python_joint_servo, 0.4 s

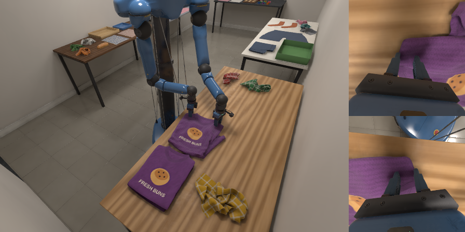R joints -37 -2 95 0 -93 -6, 355 -11 823, 0 0 -100, -68 73 0, 37. L joints -13 22 63 0 -85 -153, 549 102 822, 0 0 -100, 23 -97 0, 36. Torso joints 767. Base. Camera 1231 -617 1798, -65 34 -68, 49 87 -4
right.servo_j([-0.640, -0.036, 1.659, -0.002, -1.624, -0.106])
right.gripper.move(0.037)
left.servo_j([-0.235, 0.381, 1.108, 0.004, -1.488, -2.675])
left.gripper.move(0.036)
torso.move(0.767)
base.move(0.000, 0.000, 0.000)

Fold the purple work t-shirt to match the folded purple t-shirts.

right.servo_j([-0.641, -0.035, 1.638, -0.002, -1.604, -0.105])
left.servo_j([-0.235, 0.386, 1.082, 0.004, -1.467, -2.676])
